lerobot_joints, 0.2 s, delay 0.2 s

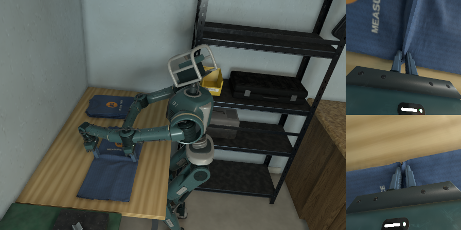R joints 71 -7 -95 74 90 -85 82, 331 118 819, -30 -1 -95, 1 100 -1, 12. L joints 75 5 -86 31 87 -94 -154, 560 120 819, -29 0 -96, 0 100 0, 12. Torso joints 386. Base. Camera 151 1404 2025, -2 -83 -55, -99 -4 9
{"right_j1.pos": 71.3, "right_j2.pos": -6.9, "right_j3.pos": -95.0, "right_j4.pos": 74.2, "right_j5.pos": 90.1, "right_j6.pos": -85.4, "right_j7.pos": 81.7, "right_grip.pos": 11, "left_j1.pos": 74.8, "left_j2.pos": 4.7, "left_j3.pos": -86.0, "left_j4.pos": 30.7, "left_j5.pos": 87.5, "left_j6.pos": -93.7, "left_j7.pos": -154.3, "left_grip.pos": 11, "t1.pos": 386.1, "forward.pos": 0.0, "left.pos": 0.0, "turn_left.pos": 0.0}

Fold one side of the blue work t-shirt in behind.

{"right_j1.pos": 71.0, "right_j2.pos": -7.0, "right_j3.pos": -95.3, "right_j4.pos": 73.7, "right_j5.pos": 89.9, "right_j6.pos": -85.1, "right_j7.pos": 81.5, "right_grip.pos": 7, "left_j1.pos": 74.6, "left_j2.pos": 4.1, "left_j3.pos": -86.0, "left_j4.pos": 29.3, "left_j5.pos": 87.4, "left_j6.pos": -93.5, "left_j7.pos": -155.1, "left_grip.pos": 7, "t1.pos": 385.8, "forward.pos": 0.0, "left.pos": 0.0, "turn_left.pos": 0.0}
